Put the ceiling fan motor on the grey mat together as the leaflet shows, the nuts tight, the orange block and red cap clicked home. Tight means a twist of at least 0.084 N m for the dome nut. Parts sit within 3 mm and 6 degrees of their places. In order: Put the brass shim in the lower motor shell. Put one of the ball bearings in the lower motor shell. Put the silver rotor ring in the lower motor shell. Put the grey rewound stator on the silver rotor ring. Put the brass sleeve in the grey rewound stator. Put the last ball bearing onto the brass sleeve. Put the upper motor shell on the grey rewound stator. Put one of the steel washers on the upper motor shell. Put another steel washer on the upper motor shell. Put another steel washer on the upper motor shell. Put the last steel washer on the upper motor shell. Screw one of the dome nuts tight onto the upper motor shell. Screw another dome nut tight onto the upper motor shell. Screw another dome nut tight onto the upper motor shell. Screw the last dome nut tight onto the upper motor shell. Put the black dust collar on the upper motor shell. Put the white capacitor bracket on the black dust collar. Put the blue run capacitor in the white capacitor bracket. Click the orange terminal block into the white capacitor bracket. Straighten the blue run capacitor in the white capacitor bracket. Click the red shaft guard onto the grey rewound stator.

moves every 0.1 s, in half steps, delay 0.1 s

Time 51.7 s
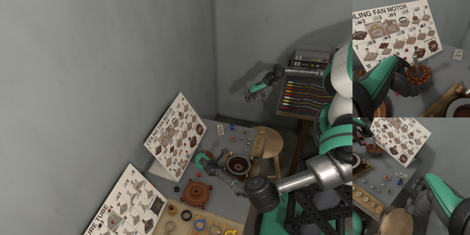C544 R579760531496599484403499523017t517524607i517569608m506544575r490540566l479539560e688723520 L502790460515586548576521439043t515493625i515413626m506457574r490460566l479461560e546708361

hold
L501502502
hold
hold
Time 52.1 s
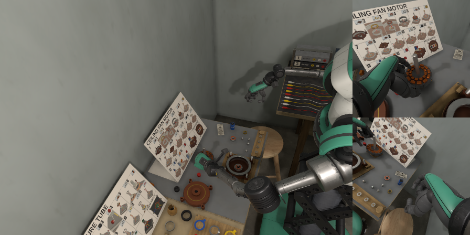C544 R579760531496599484403499523017t517524607i517569608m506544575r490540566l479539560e688723520 L502791460515586548576521439046t515495624i515412625m506457574r490460566l479461560e547709361

hold
L506506508
L514514517
L517520525
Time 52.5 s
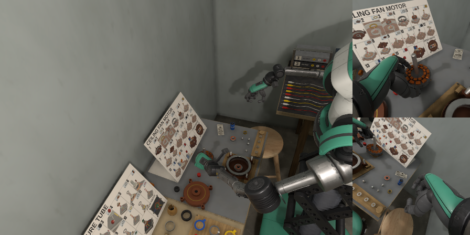C544 R579760531496599484403499523017t517524607i517569608m506544575r490540566l479539560e688723520 L503792461515586548576521439046t515495624i515412625m506457574r490460566l479461560e547710361

L515520522
L510518515
L505514506
L501508502
